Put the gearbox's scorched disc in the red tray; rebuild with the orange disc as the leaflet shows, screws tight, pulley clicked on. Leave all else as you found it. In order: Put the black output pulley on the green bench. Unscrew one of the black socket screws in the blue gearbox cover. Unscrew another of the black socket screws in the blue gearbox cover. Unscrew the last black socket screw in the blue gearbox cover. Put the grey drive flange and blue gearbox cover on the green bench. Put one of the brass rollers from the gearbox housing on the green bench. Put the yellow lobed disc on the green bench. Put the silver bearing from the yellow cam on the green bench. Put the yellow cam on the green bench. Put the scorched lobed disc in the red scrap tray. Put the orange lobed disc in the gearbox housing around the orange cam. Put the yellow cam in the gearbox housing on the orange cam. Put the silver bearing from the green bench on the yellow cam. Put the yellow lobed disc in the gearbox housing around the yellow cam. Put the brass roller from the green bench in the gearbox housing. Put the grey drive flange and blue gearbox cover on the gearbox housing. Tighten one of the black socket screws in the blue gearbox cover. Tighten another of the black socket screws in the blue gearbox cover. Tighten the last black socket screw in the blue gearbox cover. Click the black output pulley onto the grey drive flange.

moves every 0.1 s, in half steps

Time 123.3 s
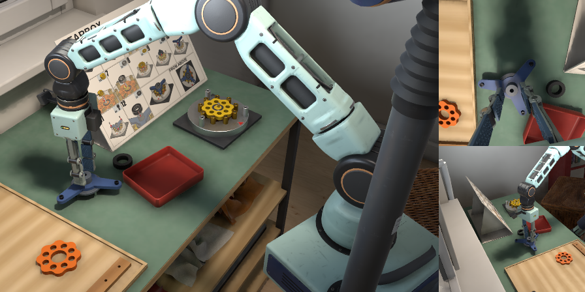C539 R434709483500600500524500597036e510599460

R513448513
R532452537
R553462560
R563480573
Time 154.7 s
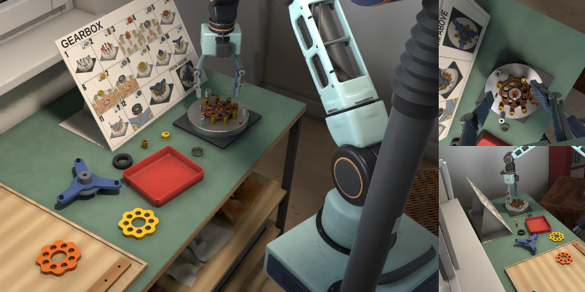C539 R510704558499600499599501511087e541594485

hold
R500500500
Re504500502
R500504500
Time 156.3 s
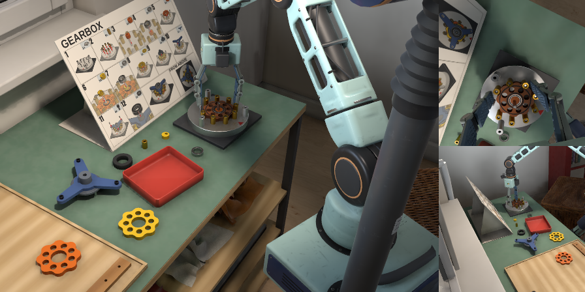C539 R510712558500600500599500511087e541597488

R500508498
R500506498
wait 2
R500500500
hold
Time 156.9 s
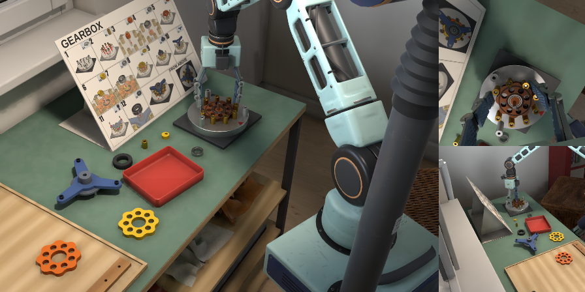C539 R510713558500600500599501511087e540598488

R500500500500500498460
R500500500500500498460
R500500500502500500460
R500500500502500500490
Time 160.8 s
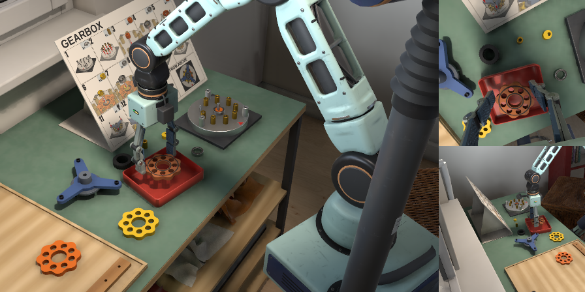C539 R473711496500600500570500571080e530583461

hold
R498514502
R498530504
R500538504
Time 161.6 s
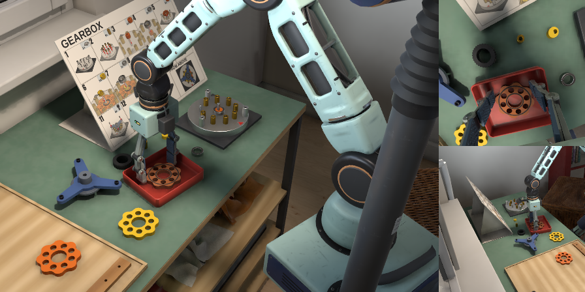C539 R473719497500600500570500571080e526587464

hold
R500502500
R500506500
R500508500
R500510500
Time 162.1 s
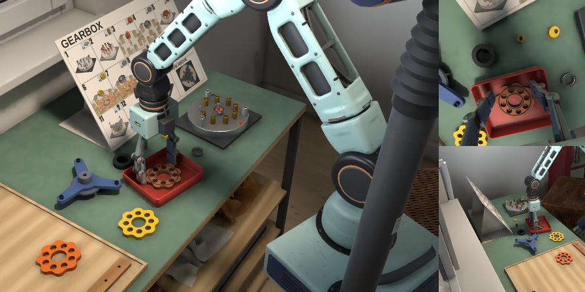C539 R473720497500600500570500571080e526587464

R500500500
hold
hold
hold
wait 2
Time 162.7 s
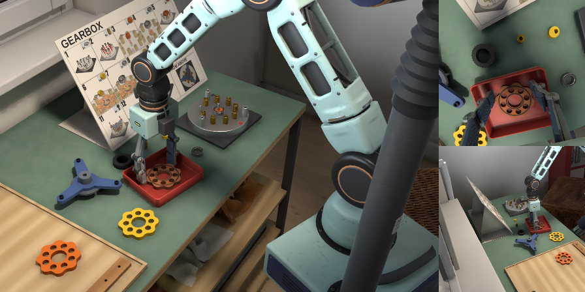C539 R473720497500600500570500571080e526587464

R500500500500500500514
R500500500500500500507
hold
hold
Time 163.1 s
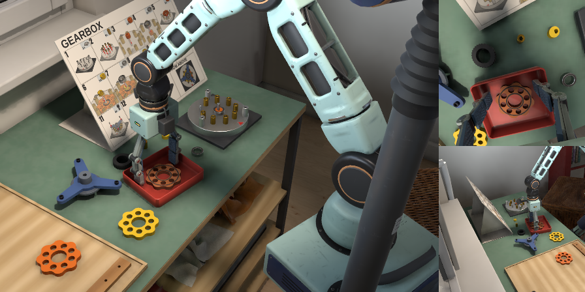C539 R473720497500600500570500571094e526587464

hold
hold
hold
hold
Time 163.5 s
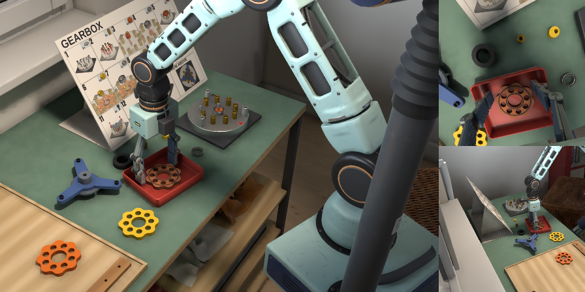C539 R473720497500600500570500571087e526587464

hold
hold
R500488500
R500474500
R500468500
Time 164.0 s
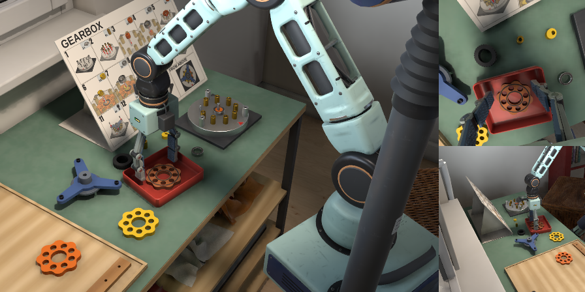C539 R473717497500600500570500571087e527586463

R500468498500502500504
R498460496500510500500
R491448488500516500500
R476446465500524500500
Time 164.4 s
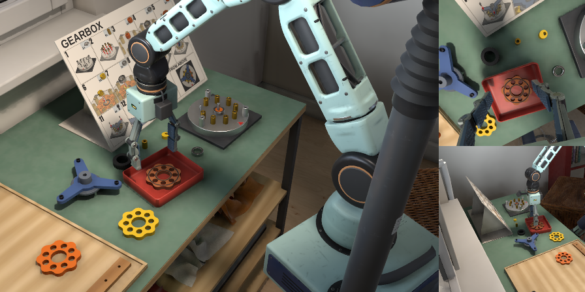C539 R472706495500600500576500565091e530582459

R461452440500530498500
R450472422500532498500
R446492418500532500500
R444500416498532500500
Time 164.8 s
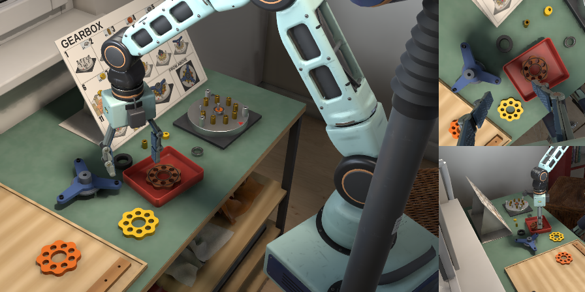C539 R461701479500600501590500544091e527580450

R442500414498532500500
R444500414500532500500
R446500414500530500500
R444500412498532500500
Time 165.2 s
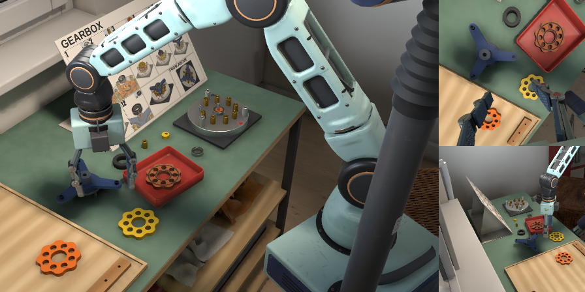C539 R448701460501600500598499521091e520582441

R444502416498532500500
R444502416500532502500
R444508414500532502500
R453530426500532500500
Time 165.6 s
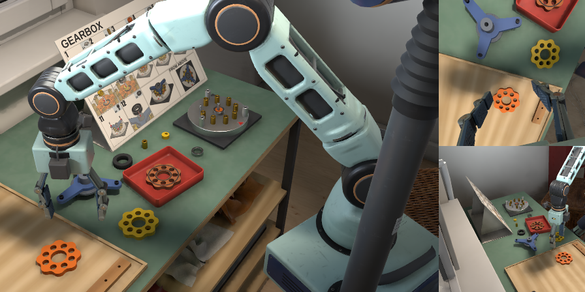C539 R436702441500600500600500496091e513587432

R459552440500530500500
R474558465500524502500
R489550486500518502500
R498528498
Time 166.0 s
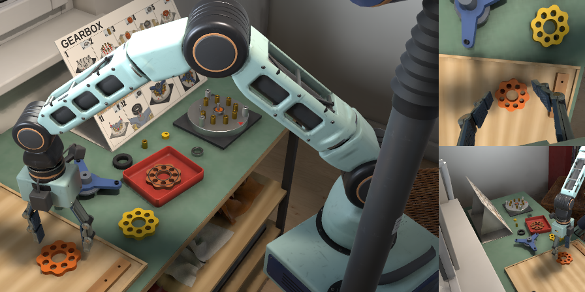C539 R432714435501600501598499480091e505595427

R500508500498502502500
R502500500
hold
R498500500
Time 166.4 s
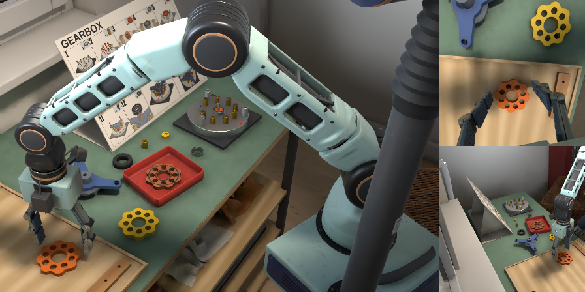C539 R432714435500600500598500479091e505595427

R494506504
R492512508
R494514506
R498512502
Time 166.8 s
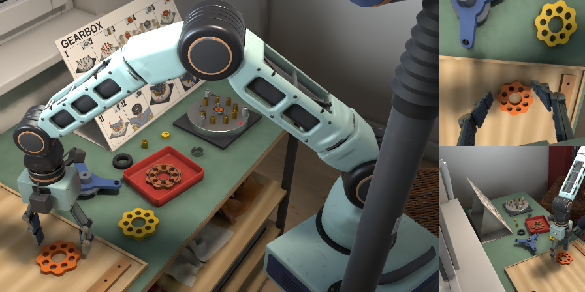C539 R430717436500600500598500479091e503597428

R500512500
R502512500
hold
R500502500
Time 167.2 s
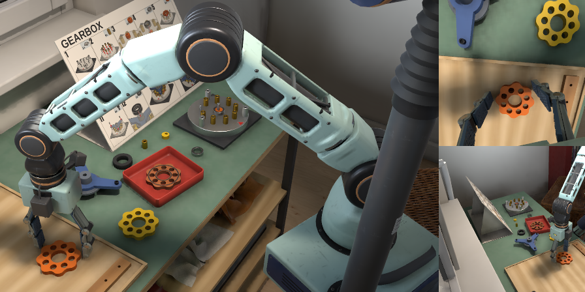C539 R431718436500600500598500479091e502597428

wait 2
R500500498
R500500498500500500460
R500500498500500500460
R500500500500500500460
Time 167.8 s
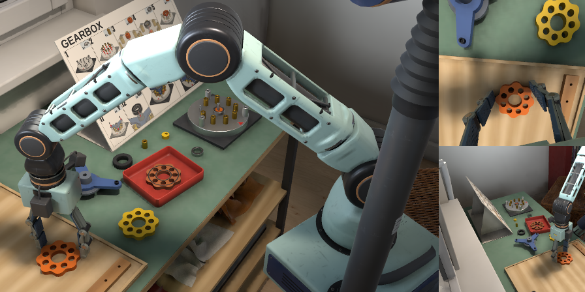C539 R430718436500600500598500479081e502597428

R500500500500500500490
R500500500500500500490
R500500500500500500490
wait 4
R500474502
R504444506500498500500
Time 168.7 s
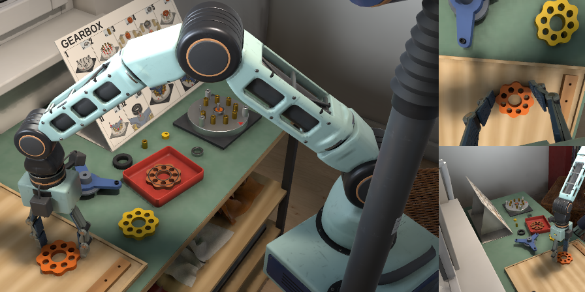C539 R430717436500600500598500479080e503596428

R513420517500496500500
R521416533500494500500
R534432555500494498500
R547458572500494498500
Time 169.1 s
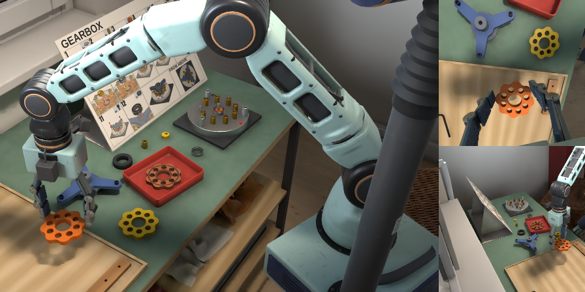C539 R435700443499600500599501483080e512587430

R554482584500494498500
R556494588500494500500
R556500588500494500500
R556500588502494498500
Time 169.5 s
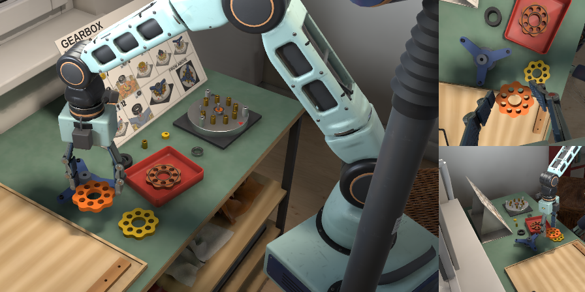C539 R448697462499600499599501488080e520582438

R556500588502494498500
R556500588500494500500
R556500590500496500500
R558500590500496500500
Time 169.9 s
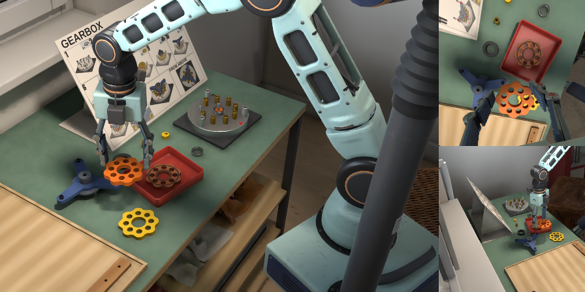C539 R460697481500600500600500493080e526580446

R556500588502494500500
R556500588502494498500
R556500588502494498500
R556500588500494500500
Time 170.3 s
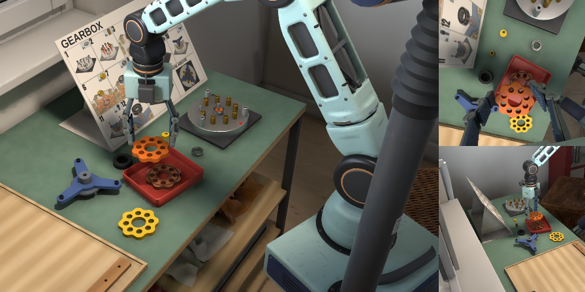C539 R473698501500600500600500497080e530580453

R558500588500494500500
R558500590500494500500
R556500590502494500500
R556500588502496500500
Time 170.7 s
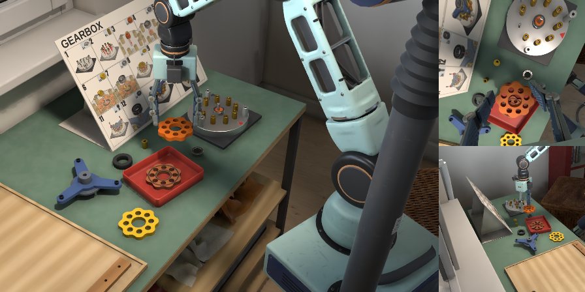C539 R486698520500600500600500502080e534581462

R556498588502496500500
R558500590500494500500
R556500588500494500500
R556502588502494500500
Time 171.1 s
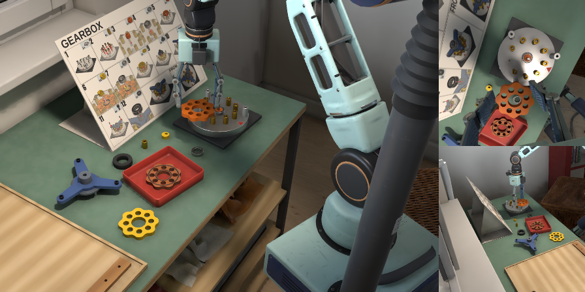C539 R498697539500600499600500506080e538586472

R556506588502494500500
R554512582502494500500
R537526560502496500500
R519534533502498500500
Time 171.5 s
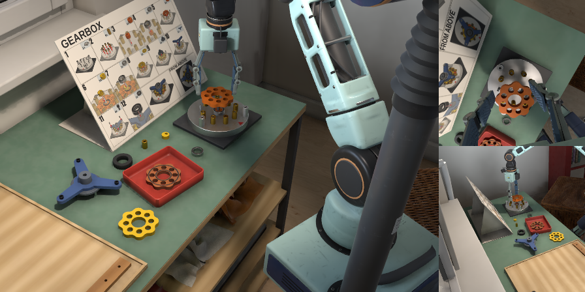C539 R509701556500600500599500510080e541593483

R507524512
hold
hold
hold
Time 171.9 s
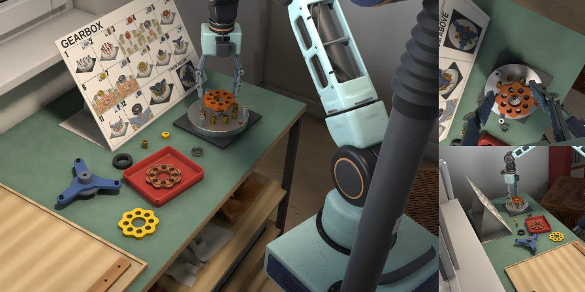C539 R510704558500600500599500511080e540594484

hold
R500504500
R500508500
R500510500
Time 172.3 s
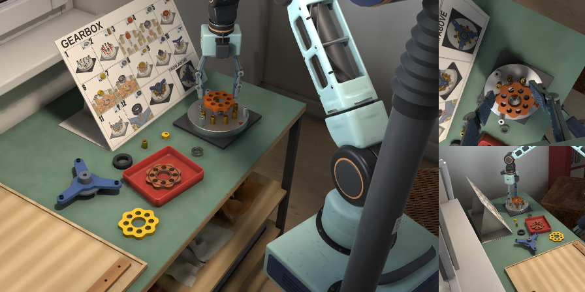C539 R510705558500600500599500511080e540594484

R500510500
R500510500
R500508500
R500506500
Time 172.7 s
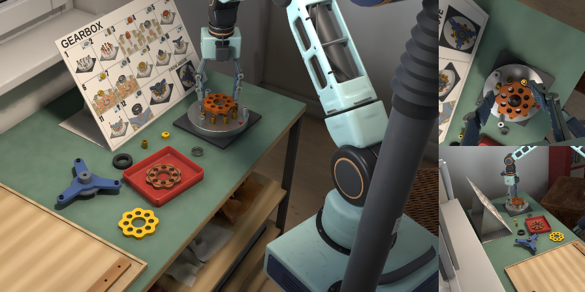C539 R510707558500600500599500511080e540595485

hold
R500502500
hold
R500502500498498500500
hold
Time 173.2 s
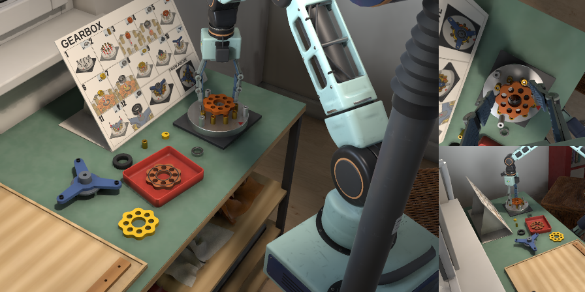C539 R510707558500600500599500511080e540596486

R500504500500500500500
R500504500
hold
R500502500
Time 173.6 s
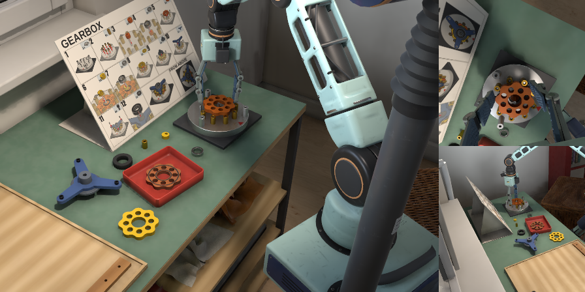C539 R510708558500600500599500511080e540596486

hold
hold
R500500500
R500502500
R500506500
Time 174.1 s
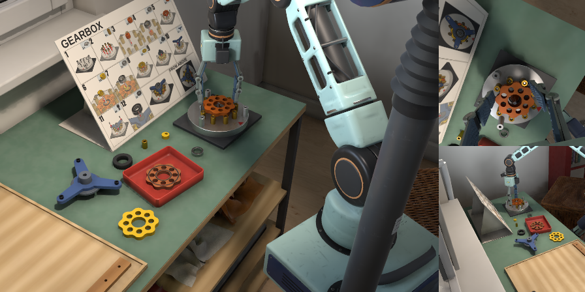C539 R510708558500600500599500511080e540596486

R500510500
R500508500
hold
hold
R498502498
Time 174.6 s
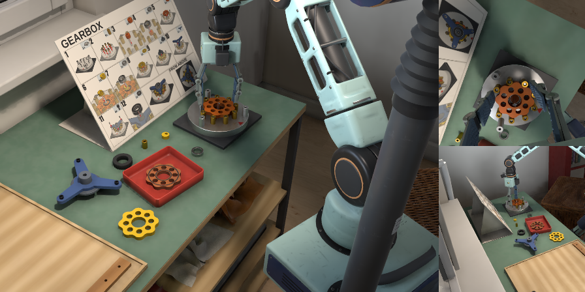C539 R510710558500600500599500511080e539597486

R500502500
hold
R502506500
R500508500
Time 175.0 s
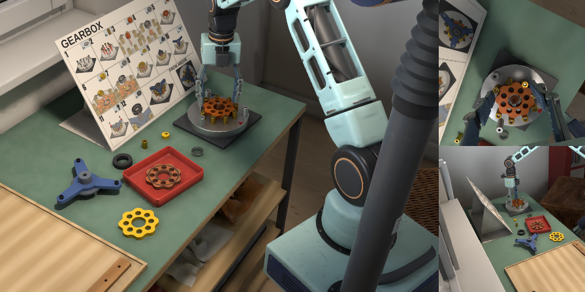C539 R510711558500600500599500511080e539597487

R500510500
R500510500
hold
R500502500
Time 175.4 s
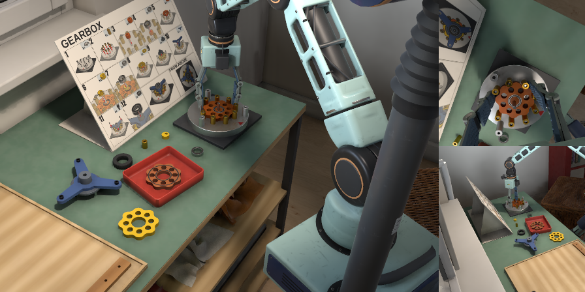C539 R510713558500600500599500511080e539598487

hold
hold
R500500500500500500514
R500500500500500500506
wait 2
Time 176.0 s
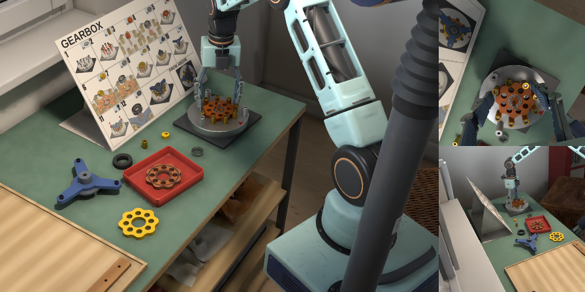C539 R510713558500600500599500511086e539598487

hold
hold
R500488500
R500474500
R500468500
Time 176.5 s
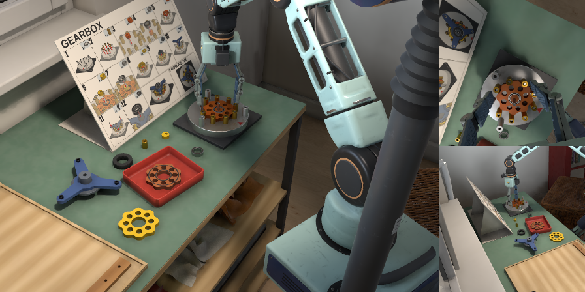C539 R510709558500600500599500511086e540597486

R498468498500500500460
R488464493500502500460
R475460483500504500460
R452470466500506500460
